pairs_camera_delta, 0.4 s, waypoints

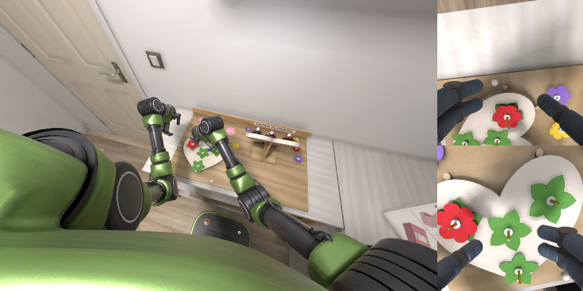R -85 3 830, 3 50 87, 92 33 -22, 62, tips 0 -40 139, 12 39 140, -12 39 140. L -254 -98 846, 0 52 86, 46 -76 46, 61, tips 0 40 139, 12 -39 140, -12 -39 140. Base. Camera 811, 0 -51 -86

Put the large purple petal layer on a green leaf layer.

R: position x=+137 y=+74 z=-46 rotation rx=+0.8 ry=+4.1 rz=+7.7 grip=-1 thumb thumb_x=+0 thumb_y=+0 thumb_z=+0 index index_x=+0 index_y=+0 index_z=+0 middle middle_x=+0 middle_y=+0 middle_z=+0 | L: position x=+101 y=-21 z=+101 rotation rx=+0.3 ry=+6.5 rz=+10.4 thumb thumb_x=+0 thumb_y=+0 thumb_z=+0 index index_x=+0 index_y=+0 index_z=+0 middle middle_x=+0 middle_y=+0 middle_z=+0 | base forward=+0 left=+0 turn_left=+0.0
